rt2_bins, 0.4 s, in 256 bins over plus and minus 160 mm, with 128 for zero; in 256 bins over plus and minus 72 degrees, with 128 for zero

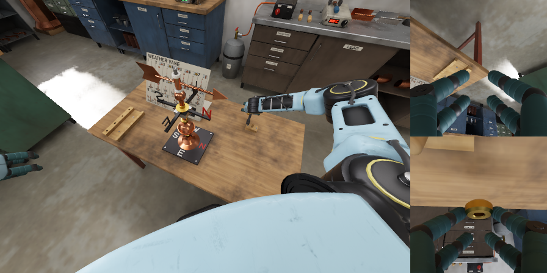R 575 -481 73, 51 -43 -74, 64 77 0, 28, tips 18 -22 131, 19 23 132, -19 15 130, -19 -15 130. L 434 421 294, 50 0 -87, -1 100 0, 21, tips 19 19 131, 19 -19 131, -19 -19 131, -19 19 131. Base. Camera 119 -24 679, 51 -18 -84, -34 -94 0

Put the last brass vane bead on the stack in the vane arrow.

0 124 177 185 128 128 154 226 128 129 127 128 125 127 128 125 127 128 131 127 128 128 128 128 128 128 206 128 128 128 128 128 128 128 128 128 128 128 128 128 128 128
